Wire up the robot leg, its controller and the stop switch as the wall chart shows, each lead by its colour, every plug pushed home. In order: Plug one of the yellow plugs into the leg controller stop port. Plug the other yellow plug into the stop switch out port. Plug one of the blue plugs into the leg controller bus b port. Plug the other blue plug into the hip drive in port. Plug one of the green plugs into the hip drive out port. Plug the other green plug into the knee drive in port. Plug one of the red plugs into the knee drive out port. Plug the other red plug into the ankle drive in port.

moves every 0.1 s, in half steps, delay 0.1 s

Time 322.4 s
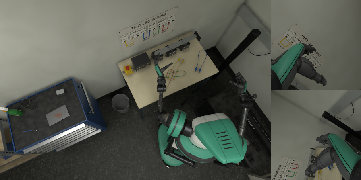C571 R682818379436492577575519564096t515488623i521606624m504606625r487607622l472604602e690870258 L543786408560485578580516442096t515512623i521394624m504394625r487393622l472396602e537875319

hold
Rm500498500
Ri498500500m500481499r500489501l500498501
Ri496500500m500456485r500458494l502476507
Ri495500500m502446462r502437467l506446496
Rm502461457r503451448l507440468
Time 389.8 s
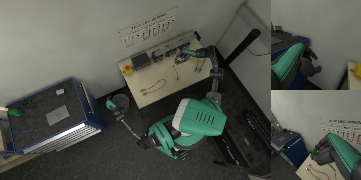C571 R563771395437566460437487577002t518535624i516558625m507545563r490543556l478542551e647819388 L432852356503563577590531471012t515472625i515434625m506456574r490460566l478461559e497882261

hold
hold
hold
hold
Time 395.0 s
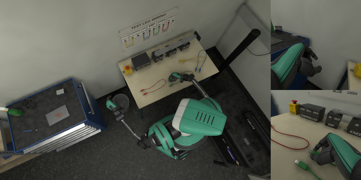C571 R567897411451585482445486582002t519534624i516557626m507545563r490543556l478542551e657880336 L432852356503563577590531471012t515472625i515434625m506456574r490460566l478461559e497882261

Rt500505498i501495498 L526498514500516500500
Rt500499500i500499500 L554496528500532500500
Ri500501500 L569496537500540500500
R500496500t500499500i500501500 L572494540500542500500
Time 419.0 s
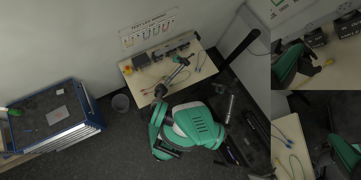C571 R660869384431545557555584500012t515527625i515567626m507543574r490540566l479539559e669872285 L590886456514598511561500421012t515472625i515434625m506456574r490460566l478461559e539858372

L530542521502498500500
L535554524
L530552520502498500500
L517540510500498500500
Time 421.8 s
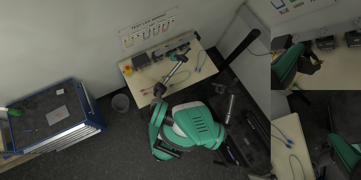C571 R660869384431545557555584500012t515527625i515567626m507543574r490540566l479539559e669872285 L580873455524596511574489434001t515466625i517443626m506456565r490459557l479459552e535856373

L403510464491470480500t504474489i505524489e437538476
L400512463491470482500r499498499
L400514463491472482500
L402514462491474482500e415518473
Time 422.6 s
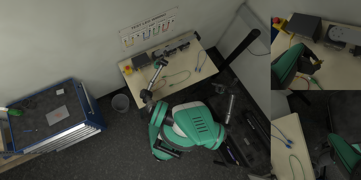C571 R660869384431545557555584500012t515527625i515567626m507543574r490540566l479539559e669872285 L541876441545588516587462469001t515465624i516443625m506455563r490457556l478458551e503866363

L397514459491472480500e394476448
L398512461491472480500e399468440
L398512461491472480500e406464437
L398512461491472480500e417464432
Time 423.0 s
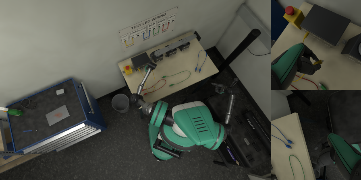C571 R660869384431545557555584500012t515527625i515567626m507543574r490540566l479539559e669872285 L521878433553582521585448489001t515465624i516443625m506455563r490457556l478458551e481862352

L400514461491470482500e431468430
L404512460491472482500e450480432
L406510461491472482500e465490434
L407512463493472481500e481504441
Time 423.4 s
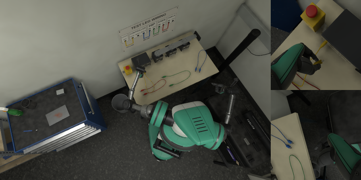C571 R660868384431545557555584500012t515527625i515567626m507543574r490540566l479539559e669872285 L501880425559575528577436509001t515465624i516443625m506455563r490457556l478458551e467856337

L404518470493472481500
L404528476491472482500e497510464
L408532487492474483500e489492474
L419532495494476485500e490490486
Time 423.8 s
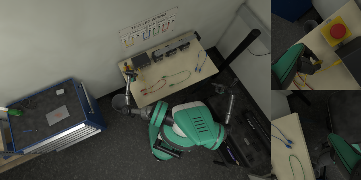C571 R660869384431545557555584500012t515527625i515567626m507543574r490540566l479539559e669872285 L481884419563568537563427526001t515465624i516443625m506455563r490457556l478458551e465858327

L444526506496486491500
L472522513
L491512515500498502500
hold
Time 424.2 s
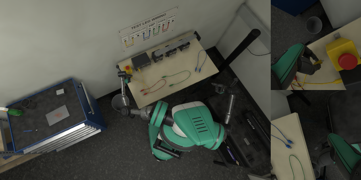C571 R660868384431545557555584500012t515527625i515567626m507543574r490540566l479539559e669872285 L469889420564564542554424535001t515465624i516443625m506455563r490457556l478458551e464856326

hold
hold
hold
hold
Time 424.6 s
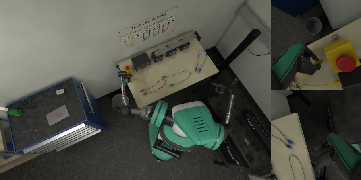C571 R660868384431545557555584500012t515527625i515567626m507543574r490540566l479539559e669872285 L469890421563565542555424535001t515465624i516443625m506455563r490457556l478458551e464856326

hold
L502498501
hold
hold
hold
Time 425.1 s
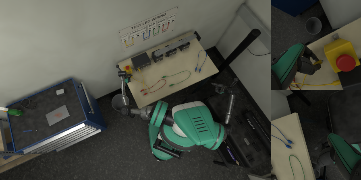C571 R660869384431545557555584500012t515527625i515567626m507543574r490540566l479539559e669872285 L469890421563565542555424535001t515465624i516443625m506455563r490457556l478458551e464856327

hold
L493498504504504501500
L486496510507506502500
L486496512
L491498513502502501500
L497498511
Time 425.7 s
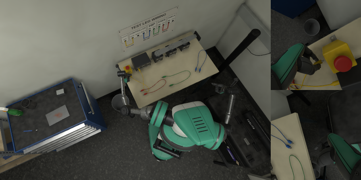C571 R660869384431545557555584500012t515527625i515567626m507543574r490540566l479539559e669872285 L467889422564564542556424531001t515465624i516443625m506455563r490457556l478458551e463856327

L496500509
L496500509
L496500509
L498498507
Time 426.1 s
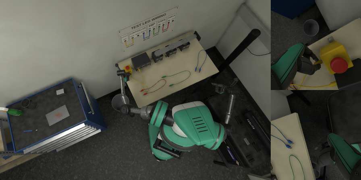C571 R660869384431545557555584500012t515527625i515567626m507543574r490540566l479539559e669872285 L466890425564564542557424531001t515465624i516443625m506455563r490457556l478458551e463855329

Lt503478491i504522490
Lt504475490i505525488
hold
hold
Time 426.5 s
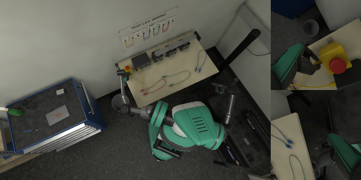C571 R660868384431545557555584500012t515527625i515567626m507543574r490540566l479539559e669872285 L466889425564565542557424531001t515465624i517443625m506455563r490457556l478458551e463854330

L499496506
L499496513
L498496515
L498496515
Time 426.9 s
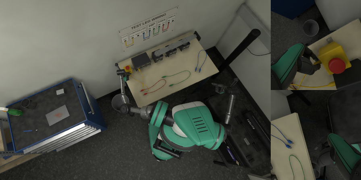C571 R660868384431545557555584500012t515527625i515567626m507543574r490540566l479539559e669872285 L466889426564565542557424531001t514465624i516443625m506455563r490457556l478458551e463854330

L498496517
L498494519
L498494519
L498496519t507478491i505526488
